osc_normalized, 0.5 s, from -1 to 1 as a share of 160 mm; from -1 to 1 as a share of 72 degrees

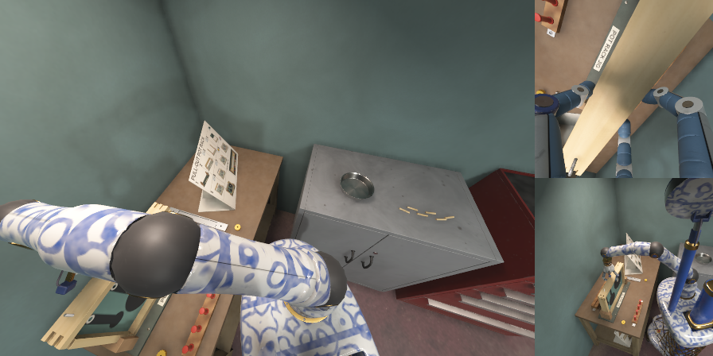R 253 535 286, 1 2 -100, 49 87 3, 58, tips 0 -48 146, 26 18 145, -28 17 146. Base. Camera 14 134 834, 61 -14 -78, -22 -97 0

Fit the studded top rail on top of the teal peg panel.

[0.010, -0.003, -0.054, 0.000, 0.000, 0.000, 0.39, 0.000, 0.000, 0.000, 0.000, 0.000, 0.000, 0.000, 0.000, 0.000, 0.000, 0.000, 0.000]
